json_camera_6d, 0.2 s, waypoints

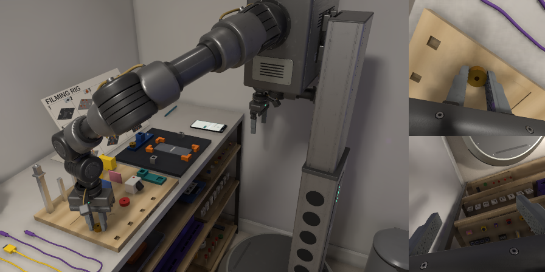R 247 -47 1493, 2 88 48, -51 42 -75, 110. L -305 259 943, 2 88 48, -100 -1 6, 25. Base. Camera 703, -2 -88 -48
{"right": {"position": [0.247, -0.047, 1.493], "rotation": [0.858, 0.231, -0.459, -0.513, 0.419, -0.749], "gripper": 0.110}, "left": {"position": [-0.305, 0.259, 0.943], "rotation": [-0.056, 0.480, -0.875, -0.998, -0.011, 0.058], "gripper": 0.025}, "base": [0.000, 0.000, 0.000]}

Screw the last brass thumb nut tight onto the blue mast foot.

{"right": {"position": [0.247, -0.047, 1.493], "rotation": [0.858, 0.231, -0.459, -0.513, 0.419, -0.749], "gripper": 0.110}, "left": {"position": [-0.306, 0.242, 0.935], "rotation": [-0.066, 0.476, -0.877, -0.998, -0.019, 0.064], "gripper": 0.000}, "base": [0.000, 0.000, 0.000]}
